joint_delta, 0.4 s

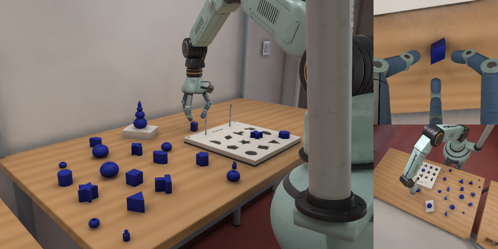R joints 21 47 73 3 53 -76, 560 -221 60, 0 0 -100, 60 80 0, 52, tips 0 -34 146, 29 17 146, -30 17 146. Torso joints 276. Base. Camera -219 616 365, 67 -69 -29, -72 -70 0

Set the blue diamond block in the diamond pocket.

R498510520501470505488t500507500i495497500m506497500 B500500500
